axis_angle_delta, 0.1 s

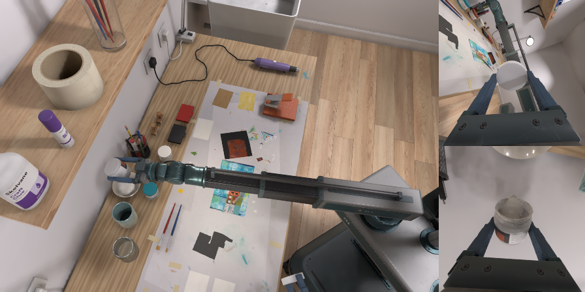R 816 -773 173, 77 -61 -17, 62 78 0, 66. L 486 -140 216, -26 -97 0, -25 7 97, 66. Camera 741 -158 1252, -25 -41 -88, -87 50 1

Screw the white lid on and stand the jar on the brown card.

right position: -0.5 0.5 -1.1; rotation: 0.66 0.75 0.00 2.6; gripper: 5.6
left position: 0.0 0.0 0.0; gripper: 5.6
